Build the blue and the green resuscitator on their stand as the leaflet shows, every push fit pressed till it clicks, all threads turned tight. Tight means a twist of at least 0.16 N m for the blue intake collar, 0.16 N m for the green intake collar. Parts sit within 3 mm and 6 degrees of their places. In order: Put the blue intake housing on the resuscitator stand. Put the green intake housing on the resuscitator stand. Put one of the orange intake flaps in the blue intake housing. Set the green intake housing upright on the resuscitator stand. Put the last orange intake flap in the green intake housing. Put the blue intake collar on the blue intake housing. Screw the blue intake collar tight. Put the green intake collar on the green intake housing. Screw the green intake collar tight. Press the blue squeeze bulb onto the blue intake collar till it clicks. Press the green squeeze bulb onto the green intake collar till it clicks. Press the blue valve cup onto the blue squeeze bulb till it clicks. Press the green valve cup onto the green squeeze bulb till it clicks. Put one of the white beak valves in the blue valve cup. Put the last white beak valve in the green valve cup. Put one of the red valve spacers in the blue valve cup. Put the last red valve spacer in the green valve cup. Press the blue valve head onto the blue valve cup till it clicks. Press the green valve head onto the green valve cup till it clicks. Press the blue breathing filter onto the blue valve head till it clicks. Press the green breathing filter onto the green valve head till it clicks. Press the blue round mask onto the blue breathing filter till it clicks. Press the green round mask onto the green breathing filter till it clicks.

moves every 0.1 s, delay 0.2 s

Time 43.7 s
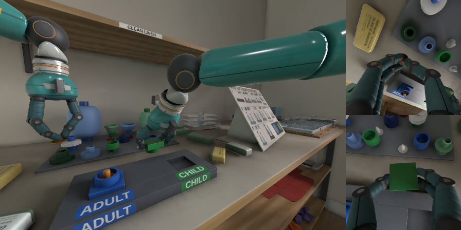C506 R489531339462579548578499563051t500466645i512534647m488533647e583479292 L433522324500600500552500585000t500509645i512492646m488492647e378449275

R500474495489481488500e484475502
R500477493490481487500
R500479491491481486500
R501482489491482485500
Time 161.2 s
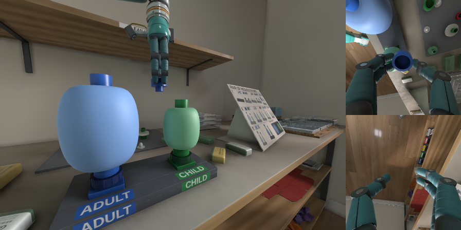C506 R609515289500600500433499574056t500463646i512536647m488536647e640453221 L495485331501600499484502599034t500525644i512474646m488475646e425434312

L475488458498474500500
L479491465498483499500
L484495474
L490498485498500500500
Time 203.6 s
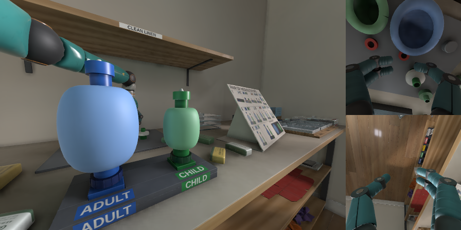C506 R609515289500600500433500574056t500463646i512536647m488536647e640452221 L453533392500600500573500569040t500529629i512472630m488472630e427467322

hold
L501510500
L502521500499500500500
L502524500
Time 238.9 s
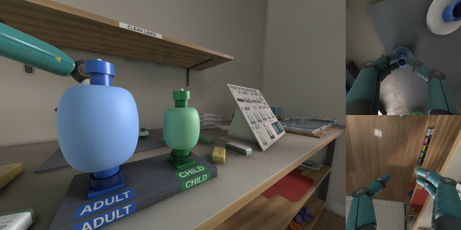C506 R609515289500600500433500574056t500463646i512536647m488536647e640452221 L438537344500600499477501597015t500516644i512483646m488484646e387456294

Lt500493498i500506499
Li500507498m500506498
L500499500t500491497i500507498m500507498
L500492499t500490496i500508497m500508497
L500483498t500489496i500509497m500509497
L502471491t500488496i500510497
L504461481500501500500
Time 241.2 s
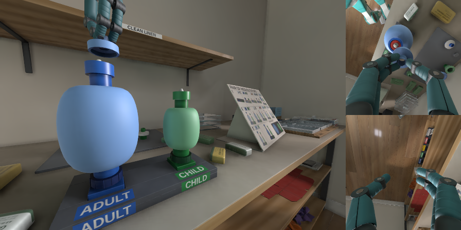C506 R609515289500600500433500574056t500463646i512536647m488536647e640453221 L472470311503600498417504555010t500513644i512485646m488486646e401435298

hold
Lt500475486i500522490m500521490
Lt500474485i500523489m500522490
hold
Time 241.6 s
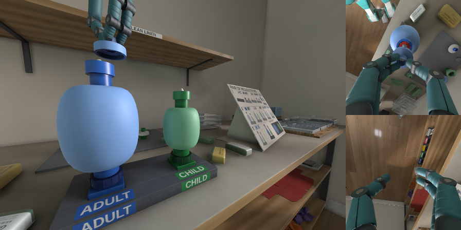C506 R609515289500600500433500574056t500463646i512536647m488536647e640453221 L476472308503600498414504551010t500513644i512485646m488486646e403434299

Lt500473484i500524489m500523489
hold
Lt500472483i500525488m500524488
hold
Lt500471482i500526487m500525487
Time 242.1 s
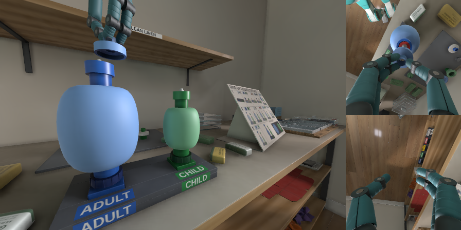C506 R609515289500600500433500574056t500463646i512536647m488536647e640453221 L476472308504600498414504551010t500513644i512485646m488486646e403434299

hold
L499500499t500470481i500527486m500527487
L494503493
L489506487499500499500
L492508490
L497510496
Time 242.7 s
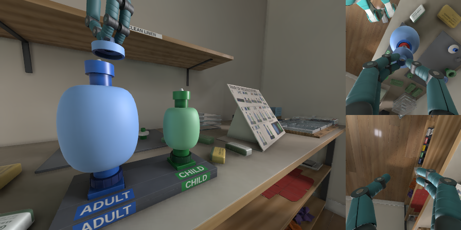C506 R609515289500600500433500574056t500463646i512536647m488536647e640452221 L475472307503600498414504551009t500513644i512485646m488486646e402435298

L500511500
L500511501
L500507500
hold
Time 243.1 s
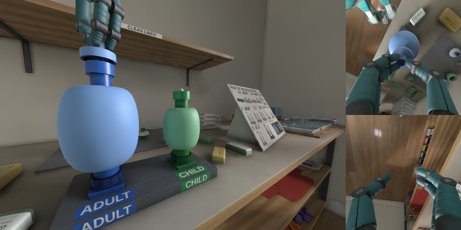C506 R609515289500600500433499574056t500463646i512536647m488536647e640452221 L473477304504600497414506551009t500513644i512485646m488486646e398437297

Lt500469481i500528485m500527486
hold
L500500500
L500503500
L500507500
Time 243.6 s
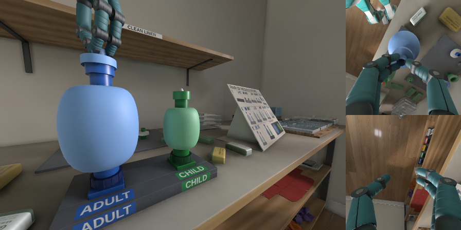C506 R609515289500600500433500574056t500463646i512536647m488536647e640453221 L473478304504600497414506551009t500513644i512485646m488486646e398437297

L500509500
L500512500
L499516501t500469480i500527487
L499518501
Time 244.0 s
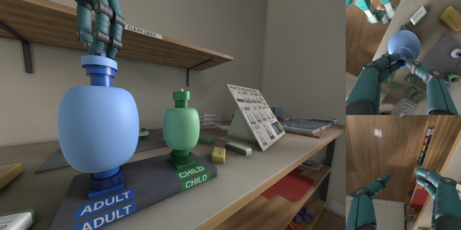C506 R609515289500600501433499574056t500463646i512536647m488536647e640453221 L473479305505600497414506551009t500512644i512485646m488486646e398438297

L499518501
L499517500499500502500
hold
L499517501
L499516501
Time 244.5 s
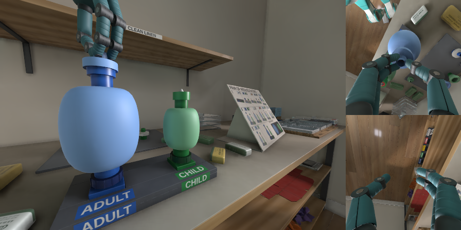C506 R609515289500600501433499574056t500463646i512536647m488536647e640453221 L473480305506600497414506551009t500512642i512485645m488486645e397438297

L499511500
L499505500
L499500501
L499495500
hold
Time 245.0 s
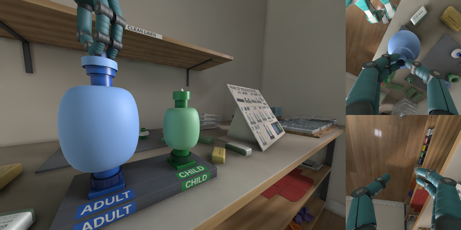C506 R609515289500600500433499574056t500463646i512536647m488536647e640453221 L473480305505600497414506551009t500512643i512485645m488486645e398438297

L500497500
hold
hold
L500501500t500476487i500521491m500521491
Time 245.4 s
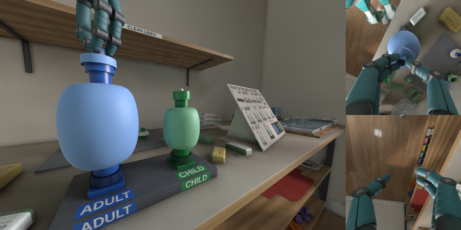C506 R609515289500600501433499574056t500463646i512536647m488536647e640452221 L473478305504600496414505551009t500512643i512485646m488486646e398437297

L500502500t500491497i500508498m500507498
L500502500t500501500i500499500m500499500
Lt500502500i500498500m500498500
Lt500502499i500497499m500497499
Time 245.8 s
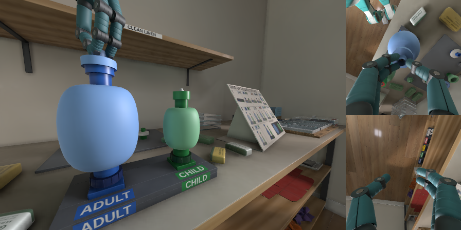C506 R609515289500600501433499574056t500463646i512536647m488536647e640452221 L473479305504600497414505551011t500514644i512484646m488485646e398438297

Lt500503500i500496500m500496500
Lt500511501i500490500m500489500
Lm500489500
Lt500509501m500493500
Lt500504501
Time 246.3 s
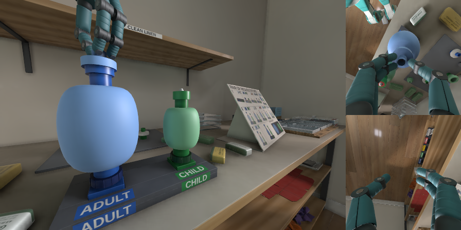C506 R609515289500600500433500574056t500463646i512536647m488536647e640452221 L473479305504600497414505551027t500521644i512477646m488478646e398438297

Lt500502501m500500501
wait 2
L501486501
L505474503500502500500e509488501
L515475510500506501500
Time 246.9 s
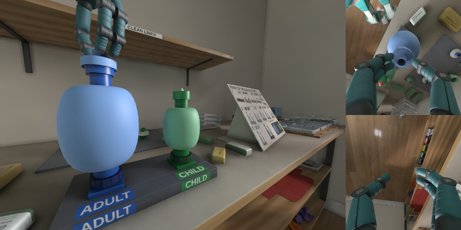C506 R609515289500600500433500574056t500463646i512536647m488536647e640453221 L473479305504600497414505551038t500528646i512473646m488473647e398438297

L526483518501508501500
L535494526501498501500
L539503531501488501500
L539508534501491501500
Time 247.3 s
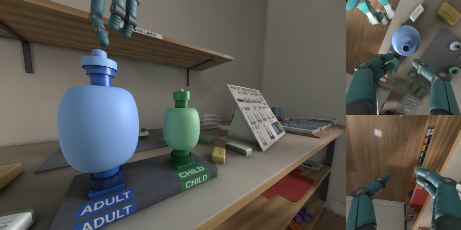C506 R609515289500600501433500574056t500463646i512536647m488536647e640453221 L479469309503600497418504558038t500528646i512472646m488473647e407433301

L536512535502499501500
L530519537502504500500
L522525539501507500500
L514530540501507500500e519513512
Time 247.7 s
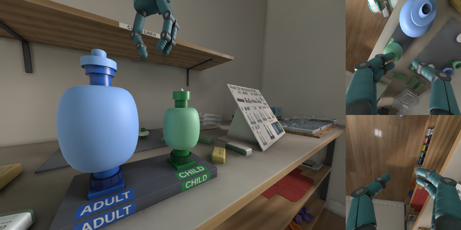C506 R609515289500600500433500574056t500463646i512536647m488536647e640453221 L496472323501600498413502549038t500528646i512472646m488473647e424432310

L509533540501507500500
L505535539501507500500
L502537538501506500500
L499537538501506500500
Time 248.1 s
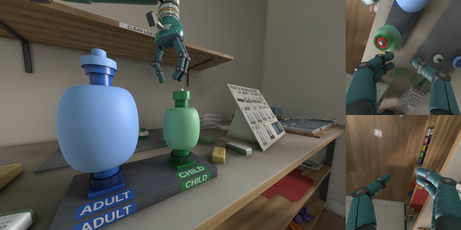C506 R609515289500600500433500574056t500463646i512536647m488536647e640452221 L504485341501600498418502558038t500528646i512472646m488473647e434438316

L497537537501506500500
L496538536501505500500
L495538535501505500500
L494538535501505500500
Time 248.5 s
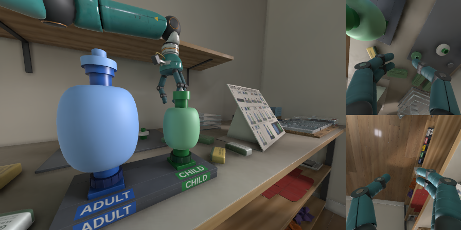C506 R609515289500600501433500574056t500463646i512536647m488536647e640452221 L504501358500600498424501565038t500528646i512472646m488473647e439448321

L493537534502505500500
L493532528501504500500
L495524520501503500500
L498512511
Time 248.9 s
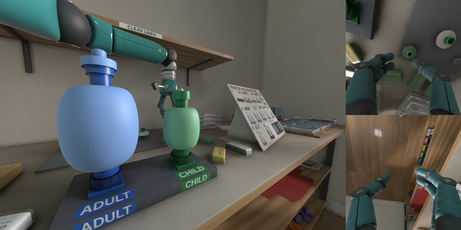C506 R609515289500600500433500574056t500463646i512536647m488536647e640452221 L501518373500600499430501571038t500528646i512472646m488473647e445458324

L499504504
hold
hold
hold
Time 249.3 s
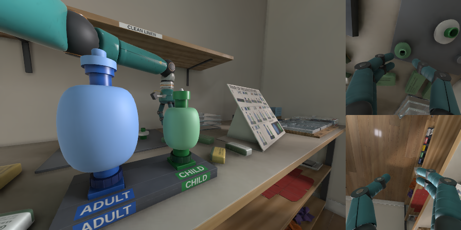C506 R609515289500600500433500574056t500463646i512536647m488536647e640452221 L500525379500600500431500573038t500528646i512472646m488473647e448462325

L500510500t500495500i500504501m500506500
L499521499499500500500
L499525499t500495500i500505500m500506500
L500522500t500495500i500506500m500506500
L501517500t500495500i500506500m500506500
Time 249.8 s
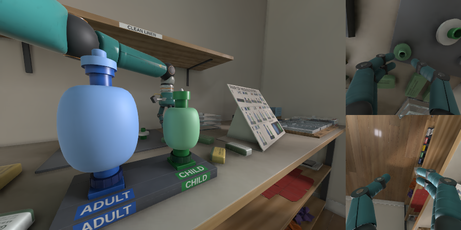C506 R609515289500600500433499574056t500463646i512536647m488536647e640452221 L500530379500600499431501573031t500524646i512475647m488477647e448465325

L500512499t500495500i500505500m500506500
L500506500t500495500i500506500m500506500
Lt500495500i500506500m500506500
L500501500t500499500i500506500m500501500
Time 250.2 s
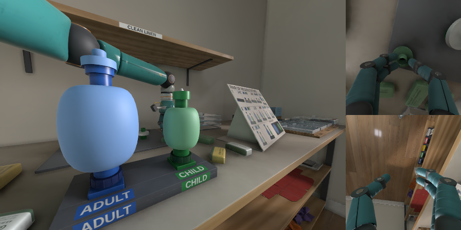C506 R609515289500600500433500574056t500463646i512536647m488536647e640452221 L500537378500600499431501573019t500519646i512481647m488484647e448469325

Lt500498499i500502499m500502499
Lt500485493i500511495m500512494
Lt500472485i500520490m500522489
Lm500521490
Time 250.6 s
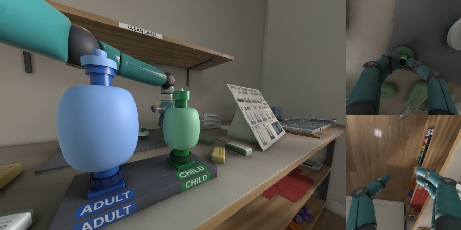C506 R609515289500600501433499574056t500463646i512536647m488536647e640453221 L500538379500600499431501573015t500517646i512485647m488486647e448469325

Lt500475487m500520491
L500499500
L500493500
L501484499500501500500
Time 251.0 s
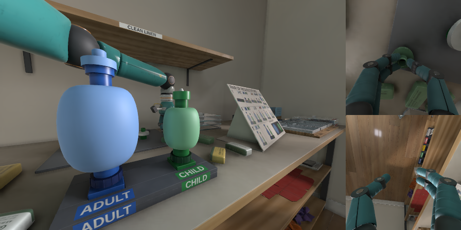C506 R609515289500600500433500574056t500463646i512536647m488536647e640452221 L500538379500600499431501573010t500514645i512486646m488487646e448469325

L504471493500504500500
L507462486500508500500
L510458479499511500500
L511458474499514500500e493474496
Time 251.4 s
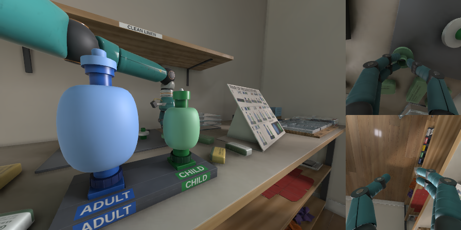C506 R609515289500600500433500574056t500463646i512536647m488536647e640452221 L500531377500600499433501575010t500514645i512486646m488487646e447465325

L512457472499515500500
L511457472499515500500
L510457471499515499500
L509457470499515499500
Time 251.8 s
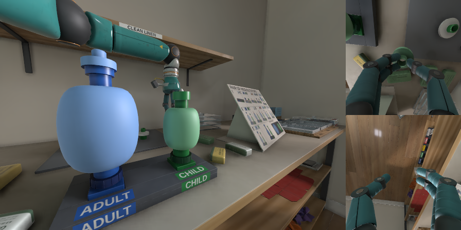C506 R609515289500600500433499574056t500463646i512536647m488536647e640453221 L505512367500600499450501586010t500514645i512486646m488487646e444454323

L508459469499516500500t500474486i500520491m500521490
L507460468499517500500t500476487i500519491m500520491
L507463464499519500500
L508468461499522500500t500474486i500520490m500522490
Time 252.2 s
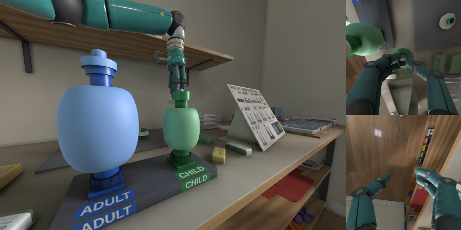C506 R609515289500600500433500574056t500463646i512536647m488536647e640453221 L509493353501600498471502596010t500514644i512486646m488487646e443445320

L512479457498524500500t500476487i500519491m500520491
L514491455498524500500e507491497
L514502462499520501500
L511509472499515500500
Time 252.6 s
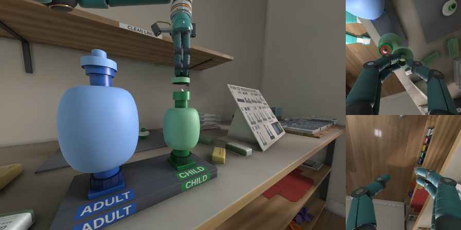C506 R609515289500600500433500574056t500463646i512536647m488536647e640453221 L513480336500600497504503600010t500514644i512486646m488487646e443439318

L507508485499508500500
hold
hold
L500500500
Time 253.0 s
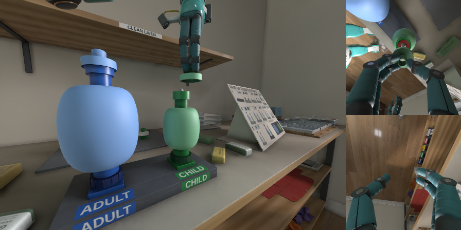C506 R609515289500600500433499574056t500463646i512536647m488536647e640453221 L517481323499600496527504596010t500514644i512486646m488487646e445438318

hold
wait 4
L489503503500500499500
L479507506501500499500
L483510505501500499500
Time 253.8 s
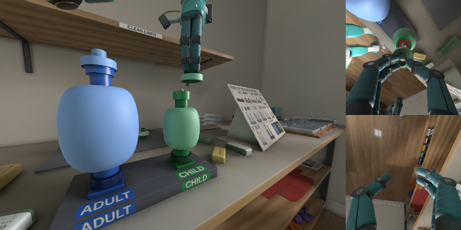C506 R609515289500600500433499574056t500463646i512536647m488536647e640452221 L517482323499600496527505596010t500514644i512486646m488487646e445438318

L494512502
L500513500
L501511500
L500506500
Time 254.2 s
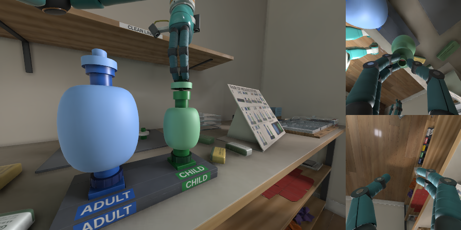C506 R609515289500600500433499574056t500463646i512536647m488536647e640452221 L511486325500600496527503596010t500514644i512486646m488487646e438441318

hold
hold
hold
L500504500
L500508500
